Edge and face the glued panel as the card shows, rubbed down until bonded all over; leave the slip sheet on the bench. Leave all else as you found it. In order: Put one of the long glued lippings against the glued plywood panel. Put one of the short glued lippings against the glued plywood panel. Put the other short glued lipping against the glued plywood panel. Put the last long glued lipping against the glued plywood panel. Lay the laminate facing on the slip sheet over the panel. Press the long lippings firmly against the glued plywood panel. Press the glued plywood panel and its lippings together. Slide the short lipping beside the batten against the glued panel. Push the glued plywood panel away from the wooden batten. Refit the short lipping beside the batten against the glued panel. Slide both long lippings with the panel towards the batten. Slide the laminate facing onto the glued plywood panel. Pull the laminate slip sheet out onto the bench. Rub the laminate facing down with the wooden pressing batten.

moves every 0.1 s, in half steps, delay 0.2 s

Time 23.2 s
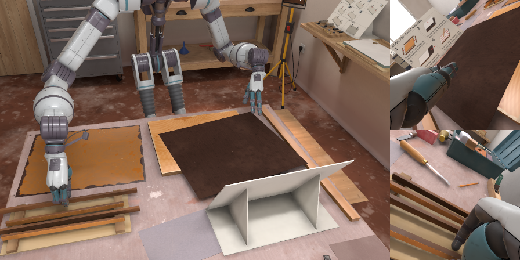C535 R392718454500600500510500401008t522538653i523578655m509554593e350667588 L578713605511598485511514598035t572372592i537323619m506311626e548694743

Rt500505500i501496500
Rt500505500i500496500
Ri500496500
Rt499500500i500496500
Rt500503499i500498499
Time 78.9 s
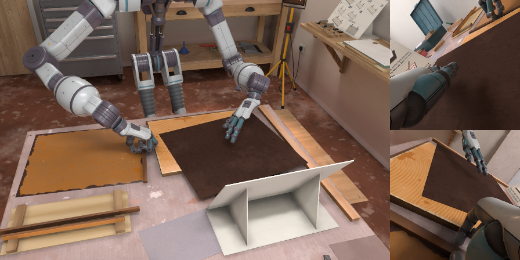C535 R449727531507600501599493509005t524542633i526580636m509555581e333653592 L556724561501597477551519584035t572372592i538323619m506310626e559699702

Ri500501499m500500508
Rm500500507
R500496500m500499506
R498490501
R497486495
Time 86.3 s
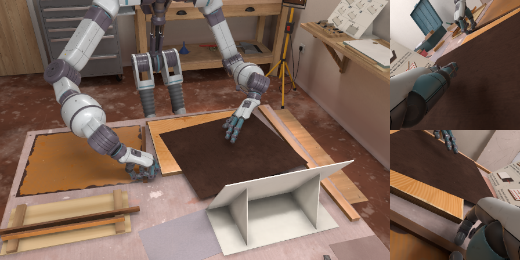C535 R455728491506600501599494509003t525544633i527579637m509556578e361660573 L556724561501597477551519584035t572372592i538323619m506310626e559699702

Ri500504500
Ri500503500
Rt499500500i499498499m500498515
Rt500504500i499494499
hold
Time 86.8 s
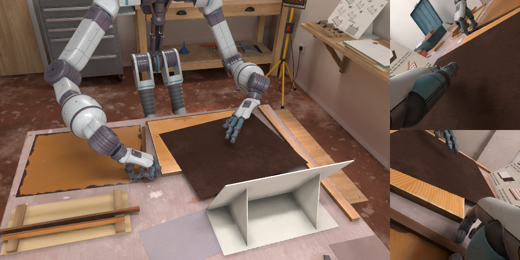C535 R455729491505600501599494509007t525540633i527582636m509554586e361660573 L556724561501597477551519584035t572372592i538323619m506310626e559699702

Rt500503501i500495500
Ri500501500
Rt500499499i501497498m500500499
Rt501506496i502491495m500500496
Rt502512493i503484492
Rt502513494m500500496
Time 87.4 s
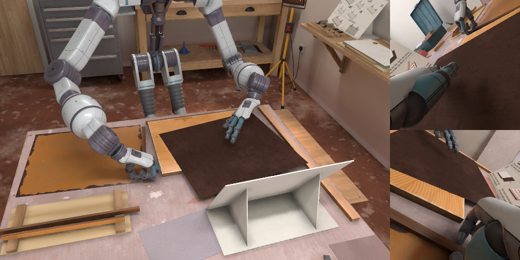C535 R455729491505600501599495509003t525543633i527578635m509554593e361660573 L556724561501597477551519584035t572372592i538323619m506310626e559699702

Rt501514493i502484493m500500496
Rm500500496
Rm500500496
Rm500500496
hold
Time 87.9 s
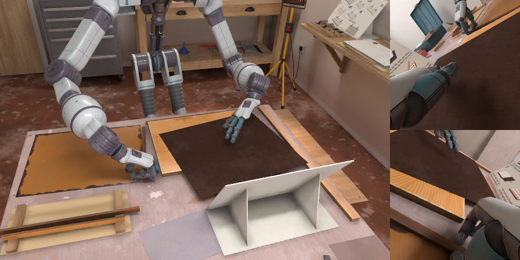C535 R455729491505600501599495509001t524544632i526576635m509554585e361660573 L557723561501597477551519584035t572372592i538323619m506310626e559699702

R502500499m500500496
R504498500
R504498500
R507498501t502515492m500501498
R509496500
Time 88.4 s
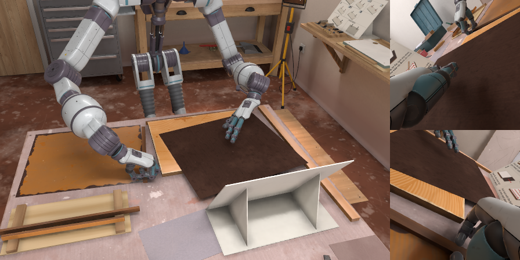C535 R456729491505600501599495509001t524543632i526576635m509554580e361660573 L556723561501597477551519584035t572372592i538323619m506310626e559699702

R510496502
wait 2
R510496502
R513496502
R514496501
R514498501
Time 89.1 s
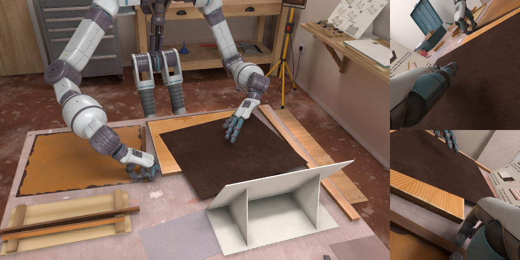C535 R456728491505600501600495508003t524541633i527573635m509555579e362660573 L556723560501597477551519584035t572372592i538323619m506310626e559699702

R515498503i502489493
R517498502
hold
Ri502489493
hold
hold
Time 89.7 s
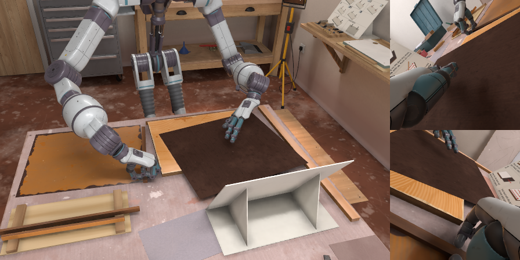C535 R457728491505600501599495508004t524539633i527571634m509555579e362660573 L556723561501597477551519584035t572372592i538323619m506310626e559699702

R517498502
R520498503
R522500504
R524500503
hold
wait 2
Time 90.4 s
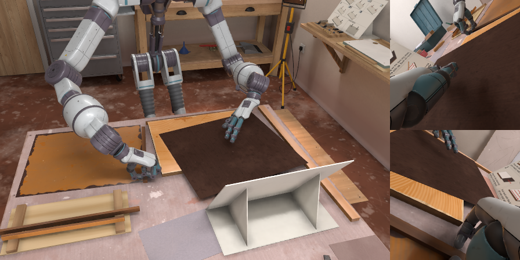C535 R457728491505600501600495508005t524536634i528569633m509555579e362660572 L556723561501597477551519584035t572372592i538323619m506310626e559699702

R522500504
R525500505
R527502504i502492495
R530502505500498500500
R530502505
R530504505
R530504505
hold
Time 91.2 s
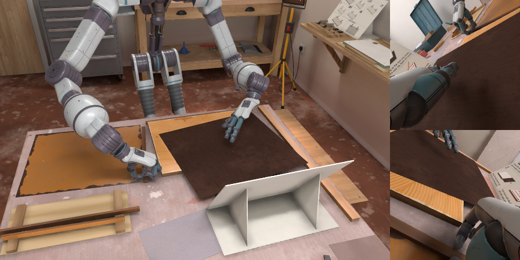C535 R458728491505600500600495509006t524535635i529567632m509555579e363660572 L556723561501597477551519584035t572372592i538323619m506310626e559699702

hold
R532504505
R535504506
R537504505
R538504507
R540504506
R540506506
Ri500500501
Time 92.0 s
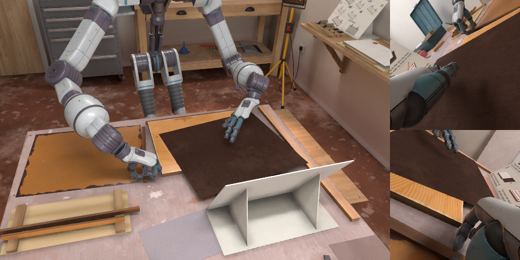C535 R458728491505600500600495509005t524534636i529563629m509555579e363660572 L556723561502597477551519584035t572372592i538323619m506310626e559699702

R540506508
hold
Rt502525488
R506502499500500500500i500500499
hold
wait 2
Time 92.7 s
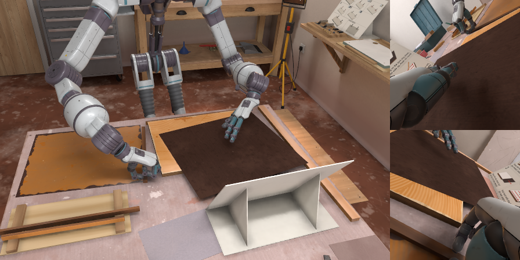C535 R457728490505600500599495509000t525538634i530562628m509555579e362660572 L556723561501597477551519584035t572372592i538323619m506310626e559699702

Rt501520490
Ri500500501
R520498503t500516493i499503502m500500502
R517498502t500506496i498512505m500499507
R515492503t499496500i497520506m500501509
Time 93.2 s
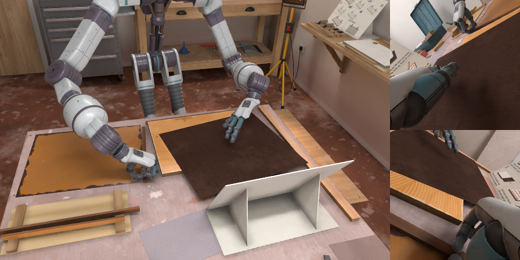C535 R457728490505600500600495509000t525539634i529563629m509555580e362660572 L556723561501597477551519584035t572372592i538323619m506310626e559699702

R511486503t499493501i497520506m500499511
R506476503t499494501i498514503m500500507
R502466504t499496500i499505501m500499505
R488456504502506499500t499499498
R475450509502514499500t500501498
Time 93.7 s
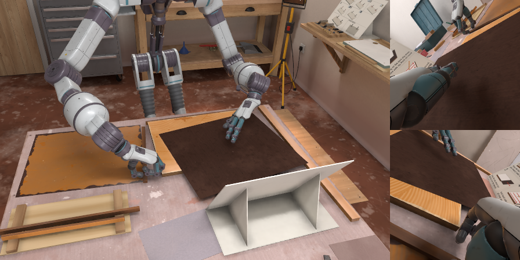C535 R459721491505600500600495508019t524530635i526585635m509554592e361659572 L557723561501597477551519584035t572372592i538323619m506310626e559699702

R454446516499528498500
R435440523498540496500t501502500
R422438528498546496500
R421438531500548496500t500501500
R420448538498548496500
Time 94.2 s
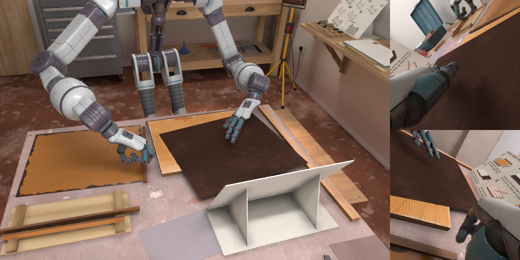C535 R442706497506600498597493475017t524532634i526585635m509554593e339650582 L556723561501597477551519584035t572372592i538323619m506310626e559699702

R422462546497544499500e396404560
R430480556497538499500
R435494562496532500500
R440502562496528502500
R448504555496526502500e457378521
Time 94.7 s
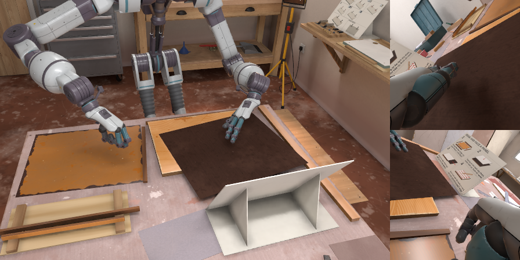C535 R424699509506600493583492444016t524532634i526584635m509554593e313624597 L556723561501597477551519584035t572372592i538323619m506310626e559699702

R451506553496524502500
R452504550496522502500
R457506550498522501500
R459504547498520501500e501406497 Le499500498
R457504548498520501500
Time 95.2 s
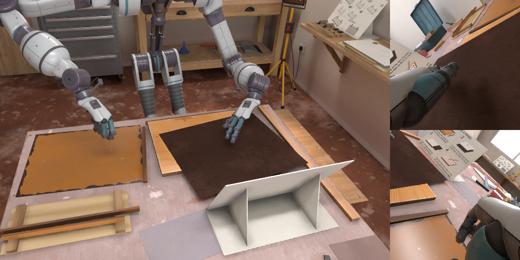C535 R411700524502599489568491427016t524532634i526584635m509554593e306591600 L556723561501597477551519584035t572372592i538323619m506310626e559699702

R448504555496526502500
R437506565495530503500
R432506572495532503500
R430506576495534503500
R431508575495534503500
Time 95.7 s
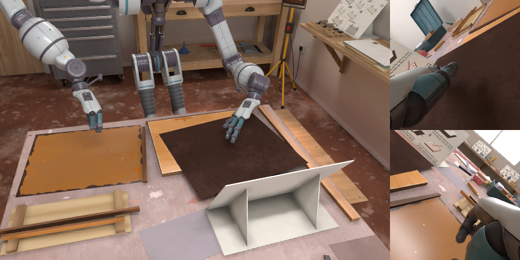C535 R395702540498599486548489413016t524532634i526584635m509554593e306572603 L556723561501597477551519584035t572372592i538323619m506310626e559699702

R434508572496532505500
R447508558497526504500
R464506539499518503500
R481504519499510503500
hold
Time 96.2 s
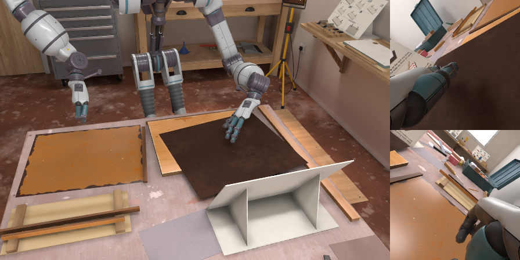C535 R379703557492598483524486404016t524532634i526584635m509554593e305564607 L556723561501597477551519584035t572372592i538323619m506310626e559699702

R500502500
R500502500
hold
Rt509504502i499507503m499500503
Rt537522502i499532510m498504525
Rt556544491i503563504m497547559
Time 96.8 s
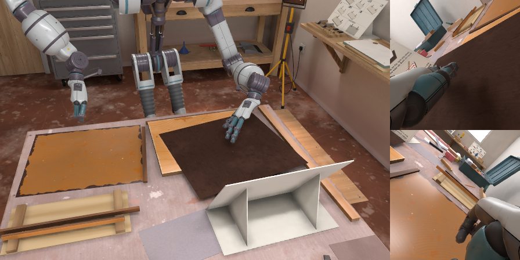C535 R379703557491598483523486404016t524532634i526585635m509554593e305565607 L556723561501597477551519584035t572372592i538323619m506310626e559699702

Rt552564473i506578483m498613545
Rt522571458i513559474m499623509
Rt492557463
Rt485531479i507510491
Rm500512488
